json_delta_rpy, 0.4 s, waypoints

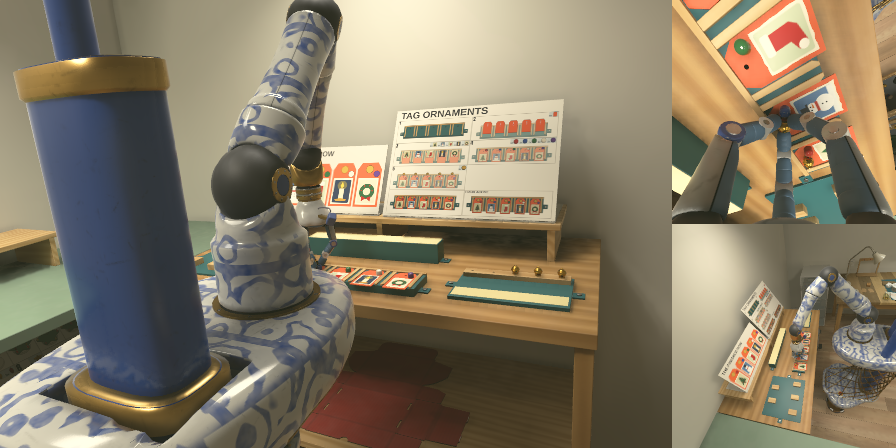R 461 156 887, 0 0 -100, -50 86 0, 10, tips 0 -12 146, 12 7 146, -12 7 146. Base. Camera -490 -428 1248, 85 47 -24, 46 -88 -9

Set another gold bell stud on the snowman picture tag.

{"arm": {"position": {"x": 0.2, "y": -0.2, "z": 0.0}, "grip": 0.11, "thumb": {"thumb_x": 0.0, "thumb_y": -2.7, "thumb_z": 0.4}, "index": {"index_x": 2.4, "index_y": 1.6, "index_z": 0.4}, "middle": {"middle_x": -2.2, "middle_y": 1.6, "middle_z": 0.4}}, "base": {"forward": -0.1, "left": 0.1, "turn_left": 0.0}}
